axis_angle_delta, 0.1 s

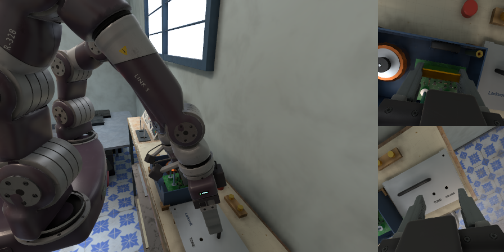R 374 -290 1002, 29 -9 -95, -31 -95 -1, 61. L 402 -41 922, 31 0 -95, 0 -100 0, 61. Base. Camera 196 -556 1336, 36 85 -38, 93 -37 5

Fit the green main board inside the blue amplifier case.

right position: 0.0 0.0 0.0
left position: 0.0 0.0 -0.4; rotation: 0.10 0.11 0.99 0.5; gripper: 5.3
base: 0.0 0.0 0.0
